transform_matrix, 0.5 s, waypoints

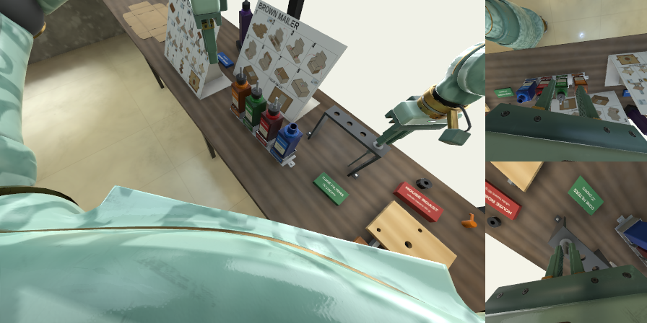R 451 -316 192, 0 1 -100, -26 97 1, 13. L 499 178 333, 0 0 -100, 87 49 0, 40. Base. Camera 121 14 567, 42 10 -90, 22 -97 0
right matrix: -0.965 -0.261 -0.002 0.451 -0.261 0.965 0.005 -0.316 0.001 0.006 -1.000 0.192; gripper: 0.013
left matrix: -0.490 0.872 0.004 0.499 0.872 0.490 -0.004 0.178 -0.005 0.002 -1.000 0.333; gripper: 0.040
base: 0.000 0.000 0.000

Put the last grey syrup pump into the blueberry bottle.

right matrix: -0.965 -0.261 -0.001 0.451 -0.261 0.965 0.005 -0.317 0.000 0.005 -1.000 0.231; gripper: 0.007
left matrix: -0.490 0.872 0.004 0.499 0.872 0.490 -0.004 0.179 -0.005 0.002 -1.000 0.333
